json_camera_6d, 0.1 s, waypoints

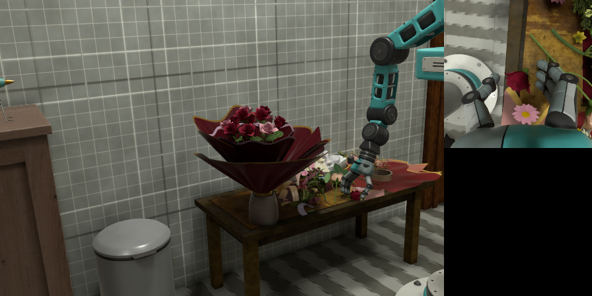R 478 163 1539, -35 94 -3, -58 -19 79, 58, tips 0 -37 121, 19 35 123, 0 35 123, -19 35 123. Camera 604, -6 -97 -25
{"arm": {"position": [0.478, 0.163, 1.539], "rotation": [-0.735, -0.292, -0.612, -0.582, -0.191, 0.791], "gripper": 0.058, "thumb": [0.000, -0.037, 0.121], "index": [0.019, 0.035, 0.123], "middle": [0.000, 0.035, 0.123], "ring": [-0.019, 0.035, 0.123]}}

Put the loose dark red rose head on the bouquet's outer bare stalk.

{"arm": {"position": [0.478, 0.163, 1.539], "rotation": [-0.735, -0.292, -0.611, -0.582, -0.191, 0.791], "gripper": 0.058, "thumb": [0.000, -0.035, 0.121], "index": [0.019, 0.034, 0.123], "middle": [0.000, 0.034, 0.123], "ring": [-0.019, 0.033, 0.123]}}
